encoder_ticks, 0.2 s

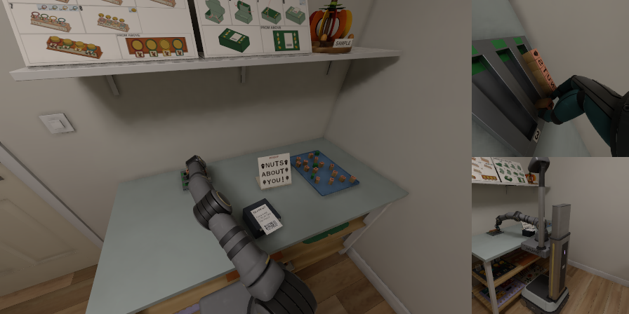R joints -25 70 -37 47 9 32 12, 722 53 32, 7 -31 -95, 100 -2 8, 10, tips 13 24 105, 13 56 105, 5 37 53. Torso joints 472. Base. Camera 21 128 677, 74 -28 -61, -36 -93 0
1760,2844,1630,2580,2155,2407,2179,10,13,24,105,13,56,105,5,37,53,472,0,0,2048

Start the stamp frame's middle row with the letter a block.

1760,2844,1630,2580,2155,2406,2179,0,13,25,104,13,54,105,5,37,53,472,0,0,2048
